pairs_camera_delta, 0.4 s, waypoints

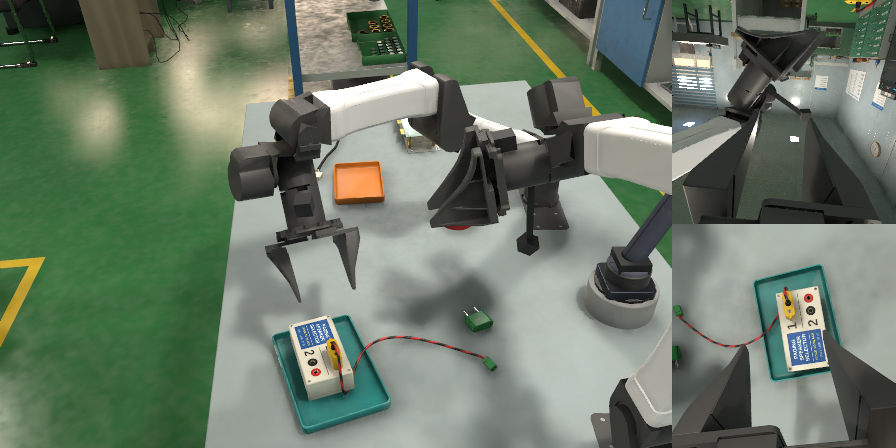R -15 88 858, 21 98 0, -96 21 -20, 75. L 137 -15 837, -97 19 17, -6 48 -88, 48. Camera 701, -6 -81 -59

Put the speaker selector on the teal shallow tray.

R: position x=+4 y=-13 z=-4 grip=-1 | L: position x=+0 y=+0 z=+0 rotation rx=+0.1 ry=+0.0 rz=-0.1
